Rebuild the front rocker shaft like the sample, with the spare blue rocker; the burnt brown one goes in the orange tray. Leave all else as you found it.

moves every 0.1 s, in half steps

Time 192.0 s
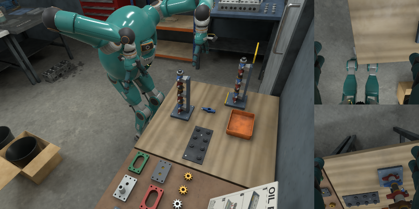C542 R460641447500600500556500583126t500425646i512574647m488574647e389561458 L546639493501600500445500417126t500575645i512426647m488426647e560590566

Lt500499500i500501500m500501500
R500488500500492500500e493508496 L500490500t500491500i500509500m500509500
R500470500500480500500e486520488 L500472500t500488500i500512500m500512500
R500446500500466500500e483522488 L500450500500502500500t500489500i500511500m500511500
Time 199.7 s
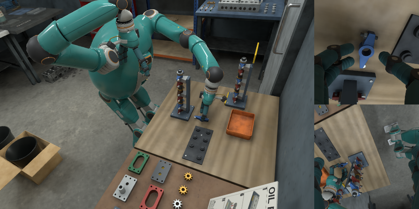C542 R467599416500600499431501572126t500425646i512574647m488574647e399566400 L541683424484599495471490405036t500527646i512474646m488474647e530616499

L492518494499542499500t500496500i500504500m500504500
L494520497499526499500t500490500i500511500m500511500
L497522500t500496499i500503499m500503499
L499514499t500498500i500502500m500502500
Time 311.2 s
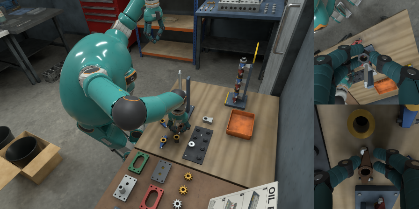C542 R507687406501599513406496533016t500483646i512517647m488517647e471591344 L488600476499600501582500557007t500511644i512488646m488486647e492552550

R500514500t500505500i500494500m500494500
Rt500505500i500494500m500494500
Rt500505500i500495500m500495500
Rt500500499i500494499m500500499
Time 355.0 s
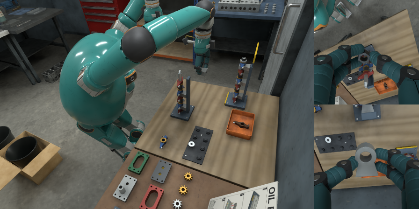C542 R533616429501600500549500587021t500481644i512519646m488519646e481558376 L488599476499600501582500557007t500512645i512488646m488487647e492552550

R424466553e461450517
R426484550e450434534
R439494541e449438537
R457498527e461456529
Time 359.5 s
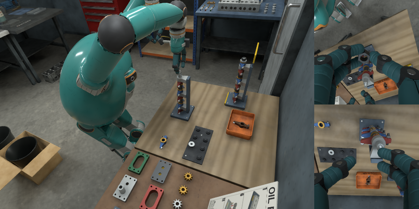C542 R511617432502600501531498595031t500475645i512524646m488523646e468549373 L488600477499600500582500557007t500512645i512488646m488487647e492552550

R446496402500456497500t500504500i500496500m500496500e465570384
R445502404500456497500t500501500i500499500m500499500e458578391
R445504404500456497500t500507498i500494499m500495498e445576404
R445512404499452499500t500502500i500498500m500499500
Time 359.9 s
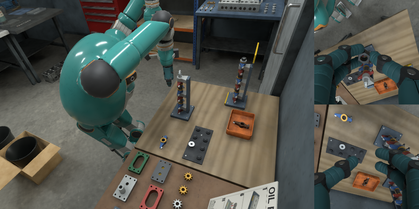C542 R499617410504600503497497600022t500480644i512520646m488519646e458565349 L488599476500600500582500557007t500512645i512488646m488487647e492552550

R447522407500448497500t500508498i500494498m500493498
R450540412500446497500t500498501i500501501m500502501
R455558421500442497500t500506498i500494499m500495499
R465576437502440496500t500496501i500502501m500503501
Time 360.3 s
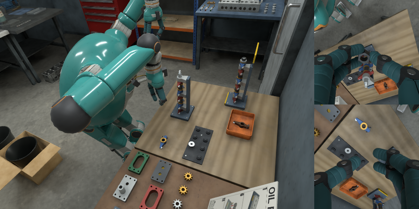C542 R488628392505600506456497590016t500484644i512516646m488517646e438580335 L488600476499600500582500557007t500512645i512488646m488487647e492552550

R473592454502442496500m500502501
R482602470500446497500t500496502
R493608484501450499500
R499610493503454497500
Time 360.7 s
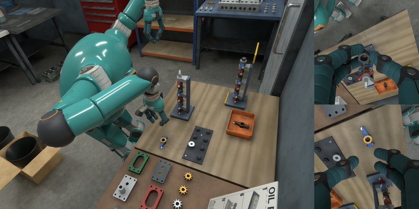C542 R485651386504599510424497565022t500480645i512519646m488519647e427588331 L488599476500600500582500557007t500512645i512488646m488487647e492552550

R500610497503456497500
R501606499503456497500
R500600500503458497500
R500584500501470499500
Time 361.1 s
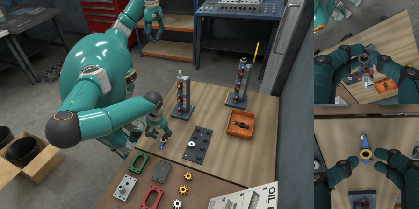C542 R485673386501599513408496538022t500480646i512519646m488519647e431589331 L488600476500600501582500557007t500512645i512488646m488487647e492552550

R500564500501482499500
R500538500
R500514500500498500500
hold
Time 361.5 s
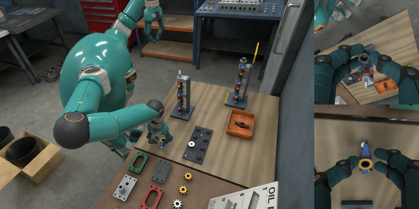C542 R485680386501599514406496533022t500480646i512519646m488519647e436591331 L488599476500600501582500557007t500512645i512488646m488487647e492552550

hold
R500512500
R500524500
R500526500
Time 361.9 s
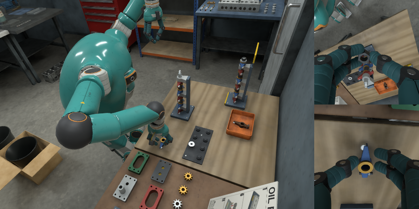C542 R485684386501599514406496533022t500480646i512519646m488519647e438591331 L488600476499600501582500557007t500512645i512488646m488487647e492552550

R500524500t500504500i500497500m500496500
R501522499t500505500i500496500m500495500
R500520500t500505500i500496500m500495500
Rt500505500i500496500m500495500
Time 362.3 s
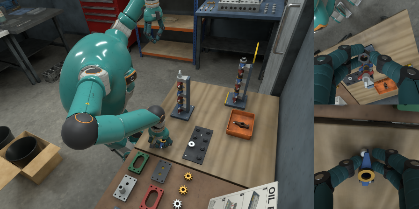C542 R485688386501599514406496533013t500485646i512515646m488515647e440592331 L488600476499600501582500557007t500512645i512488646m488487647e492552550

Rt500505500i500496500m500495500
R500500500t500501500i500496500m500499500
Rt500499499i500496500
Rt500502499i500499500m500497499
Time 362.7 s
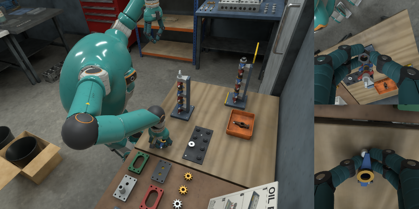C542 R485688386501599514406496533011t500485646i512512647m488514647e440592331 L488600476499600501582500557007t500512645i512488646m488487647e492552550

Rt500513495i500494497m500490496
Rt500523490i500487494m500482493
Rt500527485i500481491m500477489
R500498500
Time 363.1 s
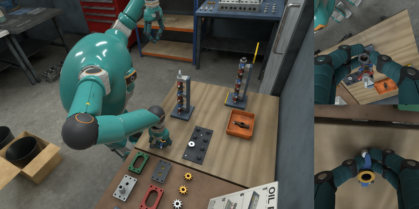C542 R485688386501599514406496533006t500489645i512511646m488513647e441592331 L488600476499600501582500557007t500512645i512488646m488487647e492552550

R500482500t500525486i500481491
R500462500
R500446500
R500440500
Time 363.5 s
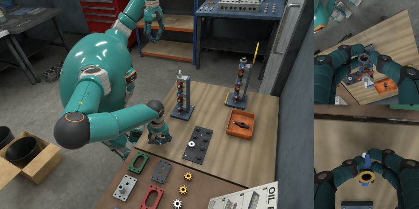C542 R485679386501599513406497533006t500489645i512511646m488513647e436591331 L488600476499600501582500557007t500512645i512488646m488487647e492552550

R500436500
R500434500
R500432500
R500432500
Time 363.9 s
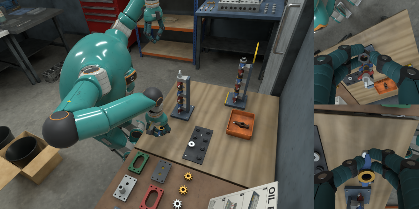C542 R485664386501599513406497533006t500489645i512511646m488513647e430589331 L488600476499600501582500557007t500512645i512488646m488487647e492552550

R500434500
R500434500
R500434500
R499434501
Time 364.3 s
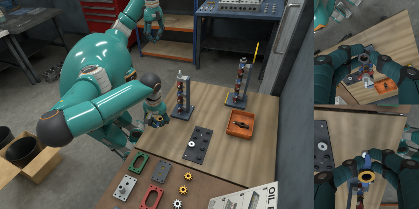C542 R485650386501599513406497533006t500489645i512511646m488513647e426588331 L488600476499600501582500557007t500512645i512488646m488487647e492552550

R501434501
R501432501
R500434500
R500434500
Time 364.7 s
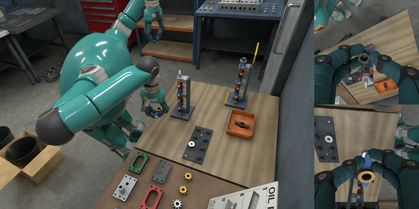C542 R485635386501599513406497533006t500489645i512511646m488513647e427587332 L488600476499600501582500557007t500512645i512488646m488487647e492552550

R500434500
R500436500
R501442504
R504450507
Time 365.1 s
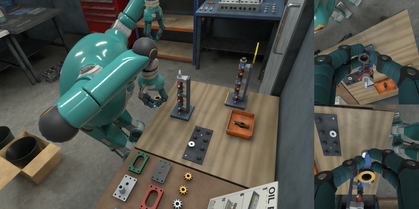C542 R485621387501599513406497533006t500489645i512511646m488513647e429585332 L488600476499600501582500557007t500512645i512488646m488487647e492552550

R511460520
R519470537
R531482559e560466520
R542494579e574458529
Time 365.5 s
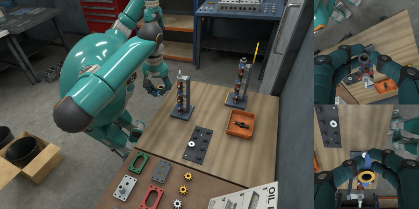C542 R490616396501599513406497533006t500489645i512511646m488513647e440580335 L488600476499600501582500557007t500512645i512488646m488487647e492552550

R547498590e582456538
R550502593
R550500593501502499500t500524487m500476488
R548500592
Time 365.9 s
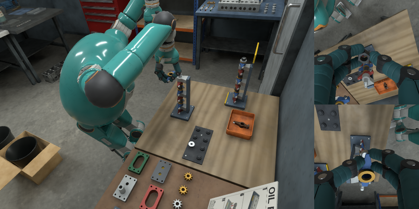C542 R501616417501599513406497534006t500489645i512511646m488513647e459571346 L488600476499600501582500557007t500512645i512488646m488487647e492552550

R546500589
R542500582
R534500565
R526500545e530488538
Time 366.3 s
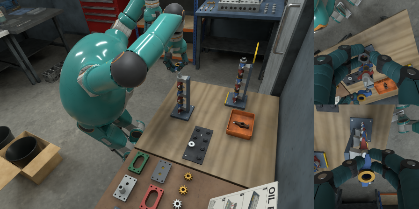C542 R510616433501599513406497534006t500489645i512511646m488513647e474567359 L488600477499600501582500557007t500512645i512488646m488487647e492552550

R512500522
R503498506
hold
hold
hold
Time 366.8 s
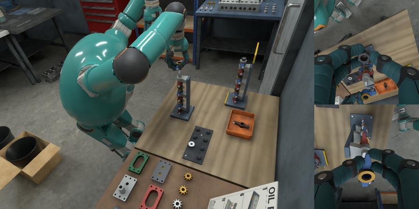C542 R511616435501599513406497534006t500489645i512511646m488513647e476566361 L488600476499600501582500557007t500512645i512488646m488487647e492552550

hold
R499500499
Lm500505499
hold
hold
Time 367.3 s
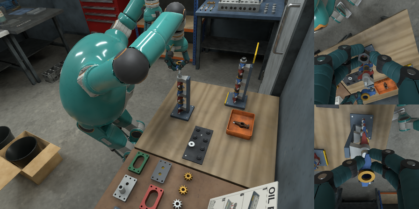C542 R510616435501599513406497534006t500489645i512511646m488513647e476566361 L488600476499600501582500557007t500512645i512488646m488486648e492552550

R501514499504500502500
R501530499506498503500
R501536499504498502500
R501532499
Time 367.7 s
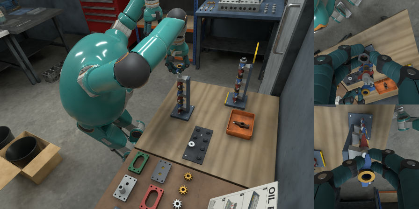C542 R511621435500599516406495533006t500489645i512511646m488513647e476569359 L488600476499600501582500557007t500512645i512488646m488486648e492552550

R500522500
R500514500
R500510500
R500508500
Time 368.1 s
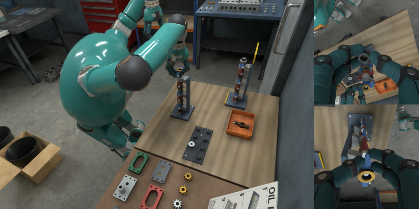C542 R511625435500599516406495533006t500489645i512511646m488513647e477570359 L488600476499600501582500557007t500512645i512488646m488486648e492552550

hold
hold
hold
R500506500
R500512500
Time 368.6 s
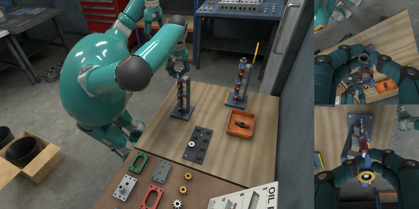C542 R511626435500599516406495533006t500489645i512511646m488513647e477570359 L488600476500600501582500557007t500512645i512488646m488486648e492552550

R500514500
R500514500
R500514500t500523488i500481490
R499512499
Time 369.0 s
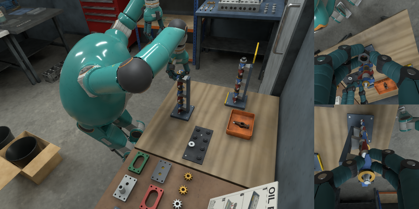C542 R511629435500599516406495533006t500489645i512511646m488513647e477572358 L488600476499600501582500557007t500512645i512488646m488486648e492552550

R499508499
hold
hold
Rt500512495i500490496m500487495
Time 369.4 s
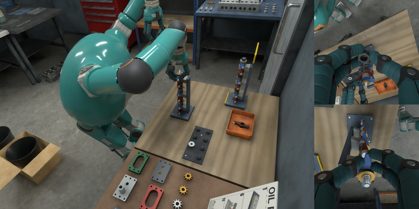C542 R511630434500599516406495533006t500489645i512510645m488513647e477572358 L488600476499600501582500557007t500512645i512488646m488486648e492552550

R501500499t500501500i500499500m500499500
Rt500499500i500501500m500501500
Rt500498500i500503500m500503500
Rt500497499i500503499m500503499
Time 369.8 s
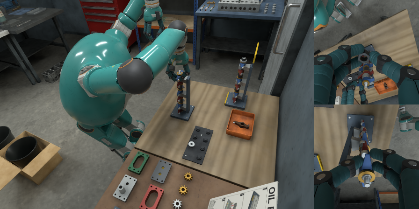C542 R511630434500599516406495533011t500486646i512513646m488516647e477572358 L488600476499600501582500557007t500512645i512488646m488486648e492552550

Rt500494500i500506500m500505500
Rt500494500m500504500
Ri500504501
Rm500501500
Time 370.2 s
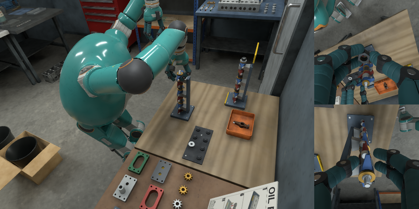C542 R511630434500599516406495533022t500480645i512518646m488520647e477572358 L488600476499600501582500557007t500512645i512488646m488486648e492552550

R500486500
R497468497i500501500
R491462473e472488482
R485468437t500499500i500501500e450500456
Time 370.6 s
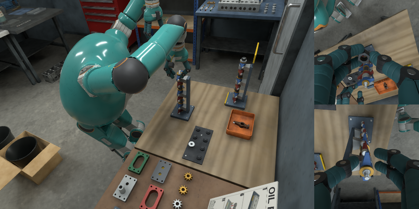C542 R510624430500599516406495533023t500480645i512519646m488520647e475570357 L488600477499600500582500557007t500512645i512488646m488486648e492552550

R491480412t500494500i500506500m500505500e443514446
R508492398497502500500e446518452
R525502396493504501500e456518462
R531512399493504501500 Lm500506497
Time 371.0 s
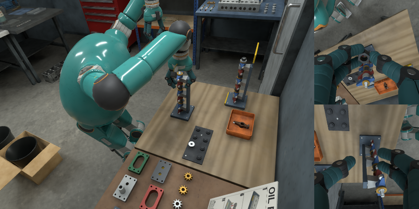C542 R512623408500599514406495535033t500474645i512524646m488524647e463574346 L488600476499600501582500557007t500512645i512488646m488486648e492552550

R532526403493504501500
R531544407492504500500
R526564420492504500500
R522580436492506500500
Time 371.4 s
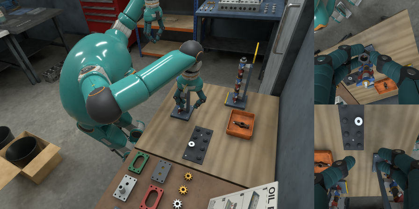C542 R518634389500600509408497538034t500474645i512525646m488525647e458580341 L488599476500600500582500557007t500512645i512488646m488487647e492552550

R515594455492506500500
R511602473492504500500e506520494
R506606486493504498500e513518499
R502608496494504500500
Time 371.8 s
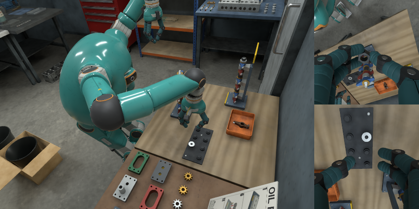C542 R520657383500600503409499541034t500474645i512525646m488525647e459585339 L488599476500600500582500557007t500512645i512488646m488487647e492552550

R500606500494504500500
R500602500494504500500
R500584503
R500562500
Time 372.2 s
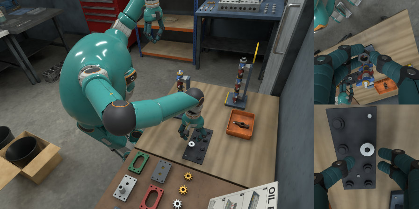C542 R520677384499600500410499543034t500474645i512525646m488525647e465592340 L488600476499600501582500557007t500512645i512488646m488487647e492552550

R500536500499500499500
R500514500
R500502500
hold
hold
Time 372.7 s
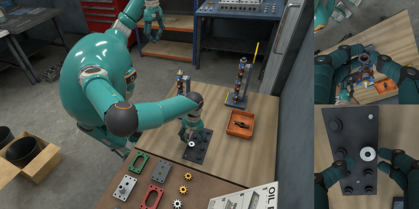C542 R520680383500600500410500543034t500474645i512525646m488525647e466594340 L488600476500600501582500557007t500512645i512488646m488487647e492552550

R500508500e504496504
R500522500t500501500m500498500
R500528500t500505500i500495500m500494500
R499528499
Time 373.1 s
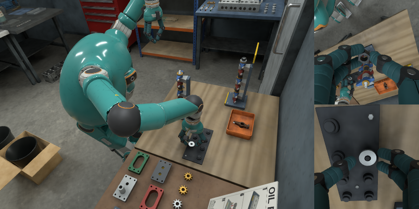C542 R520685383500600500410500543028t500477645i512523646m488521647e468594341 L488599476499600501582500557007t500512645i512488646m488487647e492552550

R499520499t500505500m500494500
R500508500t500505500i500495500
Rt500502500i500499500m500498499
Rt500505498i500497499m500495498
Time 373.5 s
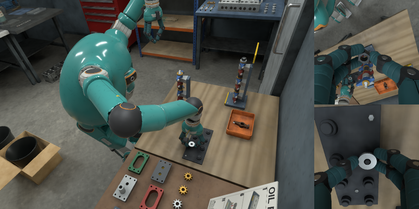C542 R520687383500600500410500543022t500480646i512519646m488519647e468595341 L488599476500600501582500557007t500512645i512488646m488487647e492552550

Rt500508497i500495498m500492497
Rt500508497
Rt500508497i500495499m500490497
hold
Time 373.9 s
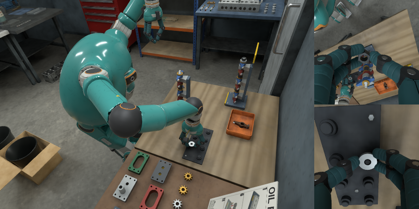C542 R520687383500600500410500543019t500482645i512516646m488518647e468595341 L488600476499600501582500557007t500512645i512488646m488487647e492552550

hold
R500488500 Lm500505499
R500468500
R500448500500498500500
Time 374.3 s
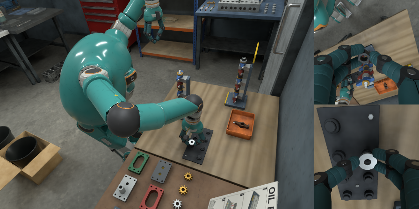C542 R520682383500600500410500543019t500481645i512516646m488518647e467594341 L488600476499600501582500557007t500512645i512488646m488486647e492552550

R500434500500492500500
R499418501500486500500
R500402500500482500500
R500394500500480500500e479464501
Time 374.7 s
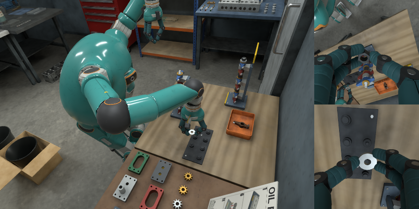C542 R520663383501600500405501532019t500481645i512516646m488518647e462589339 L488600476499600501582500557007t500512645i512488646m488487648e492552550

R500392500500480503500e484464504
R498392504500480503500e489468505
R498394510500478500500
R496398525500476500500
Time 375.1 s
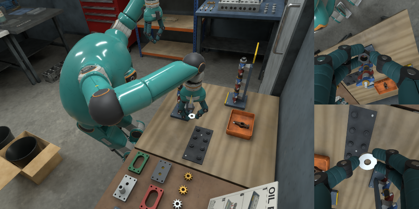C542 R520639385501600500401501516019t500481645i512516646m488518647e459582340 L488600476499600501582500557007t500512645i512488646m488487648e492552550

R496402542499474501500
R495414562499472501500
R491432580500472500500
R489454593500474500500e540466542
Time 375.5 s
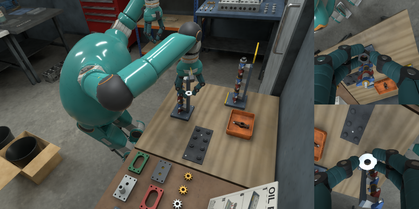C542 R518622400500600500400500496019t500481645i512516646m488518647e465575346 L488600476499600501582500557007t500512645i512488646m488487648e492552550

R489472602500476500500e545466551
R489486607501478501500
R489496610501478501500
R490500606500480500500
